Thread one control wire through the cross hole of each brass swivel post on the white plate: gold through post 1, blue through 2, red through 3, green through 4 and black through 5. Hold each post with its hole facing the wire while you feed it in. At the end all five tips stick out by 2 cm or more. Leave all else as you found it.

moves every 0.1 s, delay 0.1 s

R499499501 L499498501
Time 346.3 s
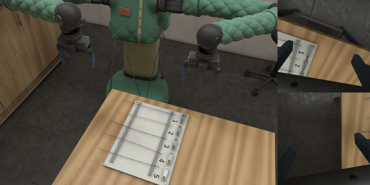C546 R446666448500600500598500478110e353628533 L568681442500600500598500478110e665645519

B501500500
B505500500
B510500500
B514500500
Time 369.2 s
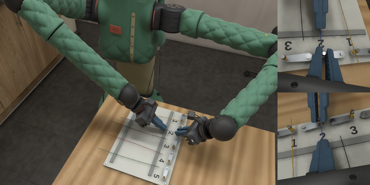C546 R534714406572565474466500406000e404601464 L546714402443570542560500580008e659662474

R500498501
hold
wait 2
R502498500
R505498499
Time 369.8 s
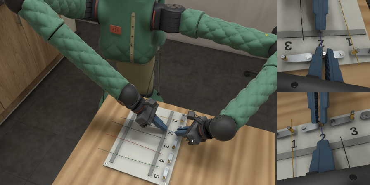C546 R534714406572565474466500406000e404601464 L546714402443570542560500580008e659662474

R509499498
R511499497
R511498497
R510498497
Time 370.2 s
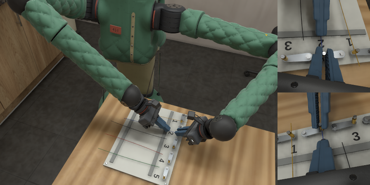C546 R538714404572565474466500406000e407601463 L546714402443570542560500580008e660662474

R508498498
R505498499
hold
R500498501
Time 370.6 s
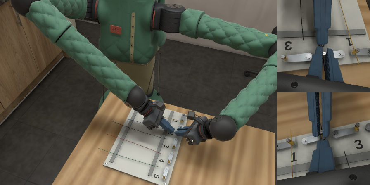C546 R541714403572565474466500406000e411602462 L546714402443570542560500580008e659662474

hold
hold
R500498501499500499514 L499499500500500500510
hold
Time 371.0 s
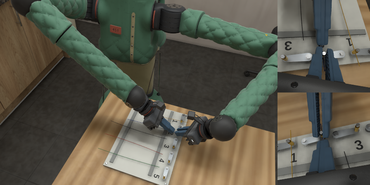C546 R542714403572565474466500406000e411602462 L546714402443570542560500580008e659662474

R499498501500500500500
L499498502
hold
hold
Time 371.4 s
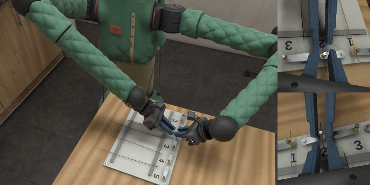C546 R541714403572565474466500406014e411602462 L546714402443570543560500580018e659662474

L499498501
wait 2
R497496503 L501496500500499499500
R492493504500501500500 L504493499499498499500
R484489500500502500500 L508489496499495500500e501497502
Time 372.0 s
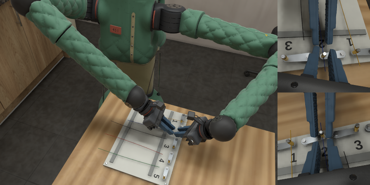C546 R541714403572565474466500406014e410601462 L546713401443571542559499581018e659662474

R477488493500503500500 L509488492500493500500
R472491481499503500500 L504490483500491500500
R470496471499503500500 L497495476500489500500
R471499468500503500500 L493498473500489500500
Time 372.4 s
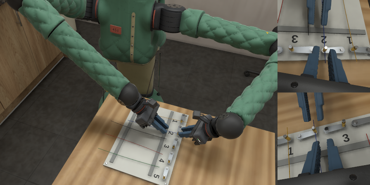C546 R533710400571564471462500407014e403599465 L549710397440571536551500586018e661660476

R474500472501503499500 L491500476500490500500
R479501479500503499500 L492499481499492500500
R484502486499502500500 L494499487499494500500
R489501491499502500500 L496498491500496500500e494498492
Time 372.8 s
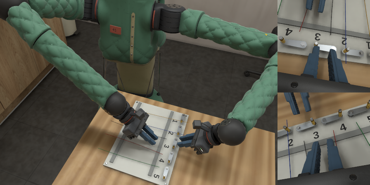C546 R522711388570564469459501409014e393607463 L546710387435571528539499592018e658660472

R492501494 L498499494500497500500e494499492
R496501498 Le495500493
hold
hold
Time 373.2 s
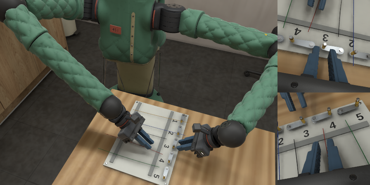C546 R519712384570564467457500410014e391609463 L545710384434571525535500594018e657660471

hold
hold
L499498501
R499500501 L497499502
R499502501 L495501503
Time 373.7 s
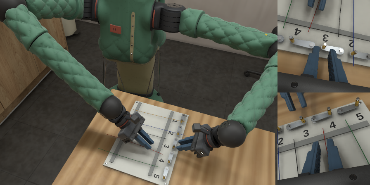C546 R519712384569564467457500410014e391609463 L545710384434571525535500594018e657659471

R500505501 L493503504
R500507501 L492504505
R500507501500501501500 L491504504500499500500
R499505501 L492503503
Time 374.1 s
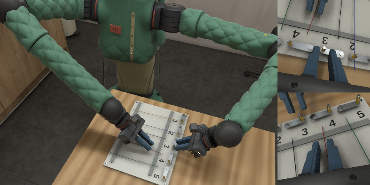C546 R519715384570564467457500410014e391610462 L543712385434571525535500594018e657660470

R500503501 L494502504
R499502501 L496500503
R499500501 L497499502
hold
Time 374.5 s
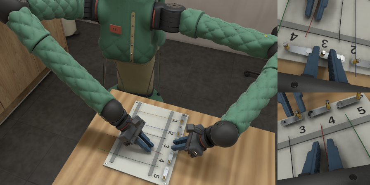C546 R519717384569565467456500410014e393610461 L540714386434571524534500594018e657660470

R499499501500500500486 L499499501499500500482
hold
L499498501500500500500
hold
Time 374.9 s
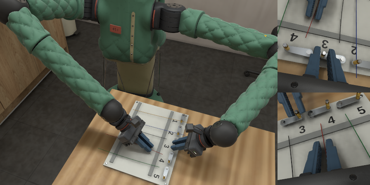C546 R519717384569564467456500410000e393610461 L540714386434571524534500594008e657660470

R500499501
hold
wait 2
R500494502500499500500 L500498501500501500500
R501490505500497500500 L500498501500502500500
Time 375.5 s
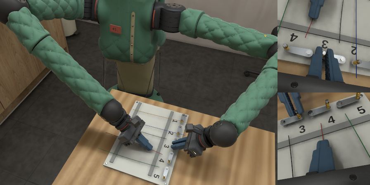C546 R519717384569565467456500410000e393610461 L540714386434571524534500594008e657660470

R505490512499496500500 L499498501500505500500
R509493518499495500500e494516496 L499498501500507500500
R512495517500495500500e496519494 L499498501500507500500e489499487
R511498513500496500500e498519492 L500498501500507500500
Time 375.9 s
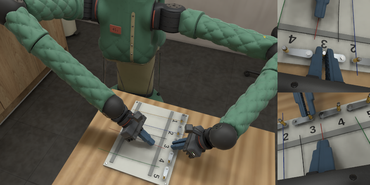C546 R521714389571564471462499407000e391611462 L540714386436571529542500591008e655661468

R509498508500497499500e501515492 L499498501500506500500
R507499504500498499500e501516492 L499498501500504500500
hold
hold
